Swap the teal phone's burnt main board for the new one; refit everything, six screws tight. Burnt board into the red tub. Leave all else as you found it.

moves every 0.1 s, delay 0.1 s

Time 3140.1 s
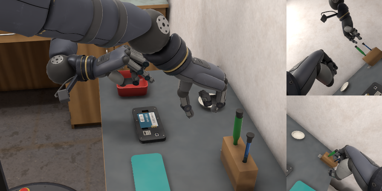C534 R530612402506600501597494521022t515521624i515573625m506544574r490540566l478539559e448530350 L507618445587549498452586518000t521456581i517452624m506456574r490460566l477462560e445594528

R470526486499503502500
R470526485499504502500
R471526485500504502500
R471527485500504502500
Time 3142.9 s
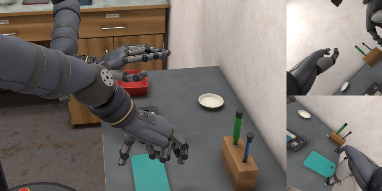C534 R506633391500600501599500512096t515488623i523605624m506606625r490540566l478539559e434537344 L507618445587549498452586518032t559407582i523363604m504358613r484379616l463410605e445594528

Lt497501504i502505504m500524516r500504503l501497497
Lt495511512i502512510m500574519r503551519l503520512
Lt487518517i503520515m501604482r506592494l511560508
Lt480519514i502523515m501583445r507592457l517578477
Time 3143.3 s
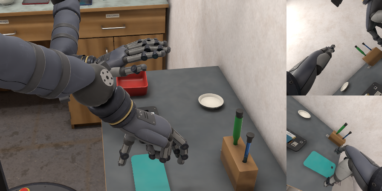C534 R506633391500600501599500512096t515488623i523605624m506606625r490540566l478539559e434537344 L507618445587549498452586518005t553403583i528368608m504397626r485388618l461393598e445594528

Lt482515510i501517510m501541445r502553441l515558455
Lt488507504i500511505r500513457l509523456
Lt495504500m500501493r501500487
Lt500503501m500499494r500500494l501499493
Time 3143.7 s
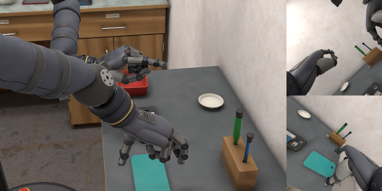C534 R506633391500600501599500512096t515488623i523605624m506606625r490540566l478539559e434537344 L507618445587549498452586518000t533420595i529389621m505461569r490463562l478463559e445594528

Lt501502501
Lt500502500
Lt500501499
Lt499500499
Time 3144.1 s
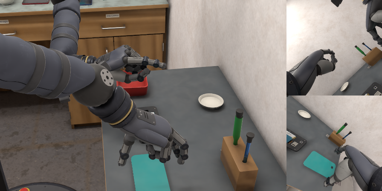C534 R506633391500600501599500512096t515488623i523605624m506606625r490540566l478539559e434537344 L507618445587549498452586518000t533422595i529390621m505460564r490463559l478462555e445594528

hold
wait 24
R500505501t500510502i500495501m500495500 L500502501502507503500
R500511502 L500503503504513506500
R499513502t500508501i500495501m500495500 L500503504505516507500
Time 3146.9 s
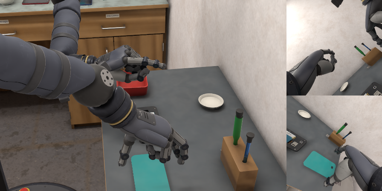C534 R507634391500600501599500512096t515489623i523604625m506605625r490540566l478539559e434538344 L506619445586551496451585521000t532422594i529390621m505460564r490463559l478462555e446593530

R499512502i501500499m500495500 L499503504505516507500
R499513502500499500500m500495500 L499504504505516507500
R500513501i501504498 L500503503506516507500
R500513500i500504498 L500503502506516507500e518484525
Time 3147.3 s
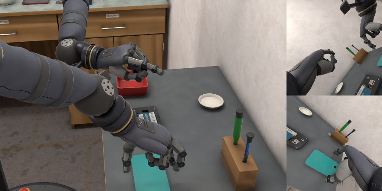C534 R506639392500600501599500512084t515497624i524595627m506598625r490540566l478539559e435541346 L506621446578560481450577539000t532422594i529390621m505460564r490463559l478462555e451590543

R499512502i500504498 L500504502505516507500
R499507502t500503501i500508498m500499500 L500504503505516508500
Rt500509501i500505499m500496500r500500499l501500499 L500503503505516508500
R500500499t499500500i500503498m501500500r500501500l501500500 L500503503505516507500
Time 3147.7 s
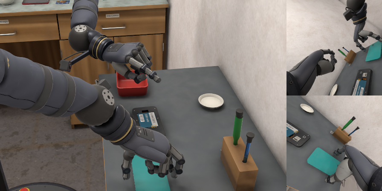C534 R506644393500600501599500513084t515497624i523596627m506596625r490540566l478539559e436544347 L506623446565570470454568557000t532422594i529390621m505460564r490463559l478462555e458583553

Rt500497500m500501500r500501500 L500504502505516507500
Ri500499499m500502500r500500501l500500501 L501503501505516507500e522476511
Ri500498500 L501504501505516507500
L501504502506516508500
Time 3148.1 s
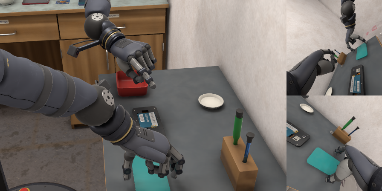C534 R506644392500600501599500513085t515497625i523599625m506596625r490541566l479539559e436545347 L505625447549578462463559572000t532422594i529390621m505460564r490463559l478462555e466575559

L501504501506516508500
L501504500505516507500
L501505500505516507500
L501505499505516508500
